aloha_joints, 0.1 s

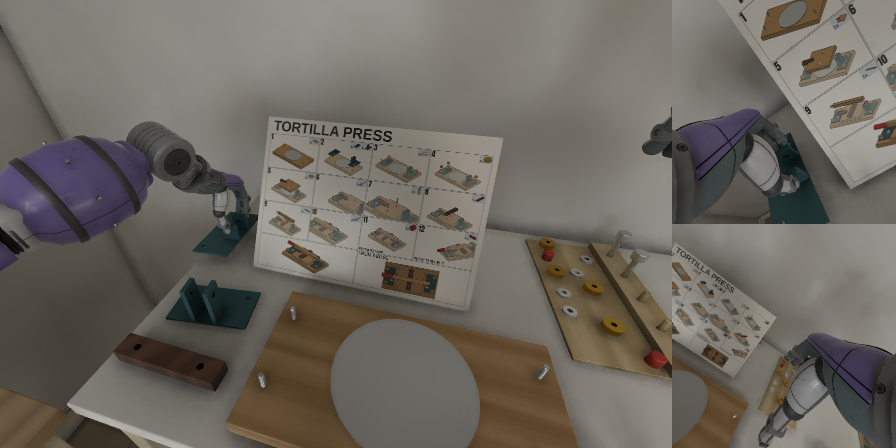R joints 125 52 -50 119 -98 112 -120, 444 -194 346, 0 0 -100, 100 0 0, 96, tips 15 -12 123, 21 106 124, 4 106 125, -13 107 122. L joints 92 59 -60 83 62 -61 23, 626 358 75, 1 0 -100, -100 1 -1, 40, tips 15 -19 124, 24 -73 125, 6 -74 125, -10 -42 56. Torso joints 411. Base. Camera 178 22 447, 78 20 -59, 25 -97 0
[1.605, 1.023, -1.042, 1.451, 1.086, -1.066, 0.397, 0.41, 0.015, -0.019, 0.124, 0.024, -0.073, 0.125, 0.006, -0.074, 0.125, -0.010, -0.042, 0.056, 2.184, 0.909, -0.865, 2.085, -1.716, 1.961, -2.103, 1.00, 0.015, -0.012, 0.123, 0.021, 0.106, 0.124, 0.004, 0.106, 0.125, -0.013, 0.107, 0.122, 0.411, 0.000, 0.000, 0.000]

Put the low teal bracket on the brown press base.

[1.632, 1.104, -1.006, 1.585, 1.118, -1.155, 0.438, 0.26, 0.018, -0.056, 0.112, 0.022, -0.054, 0.120, 0.005, -0.056, 0.119, -0.011, -0.043, 0.055, 2.184, 0.909, -0.864, 2.087, -1.715, 1.962, -2.102, 1.00, 0.015, -0.012, 0.123, 0.021, 0.106, 0.124, 0.004, 0.106, 0.125, -0.013, 0.107, 0.122, 0.411, 0.000, 0.000, 0.000]
